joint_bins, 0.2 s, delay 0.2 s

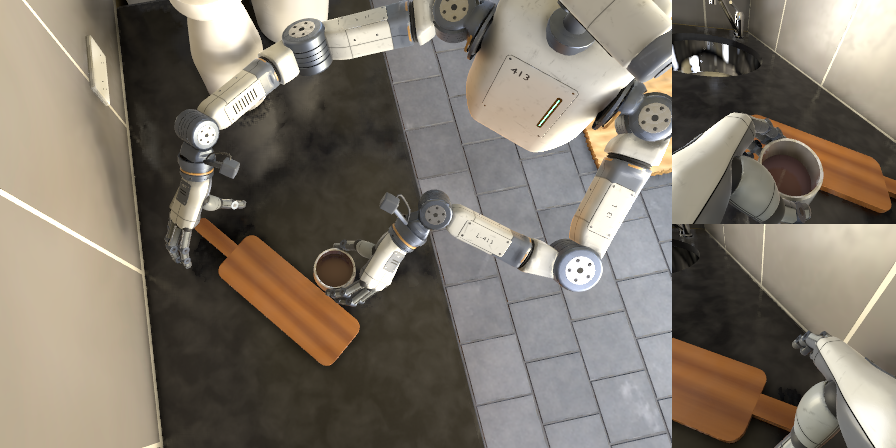R joints 65 52 -48 50 90 -59 1, 596 -362 69, 6 44 -90, 99 -12 1, 96, tips 15 -31 112, 21 124 112, 4 125 113, -12 125 109, -29 120 89. L joints 63 12 -78 98 11 -72 130, 525 -126 81, 35 -69 -64, -89 -45 0, 73, tips 16 -4 125, 21 -92 125, 4 -92 125, -13 -88 122, -28 -89 109. Torso joints 576. Camera 698 -15 1109, -23 -15 -96, -55 83 0

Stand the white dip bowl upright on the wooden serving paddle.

128 128 128 128 128 128 128 255 128 128 128 128 128 128 128 128 128 128 128 128 128 128 128 138 107 127 77 146 163 108 155 128 128 128 128 128 128 128 128 128 128 128 128 128 128 128 128
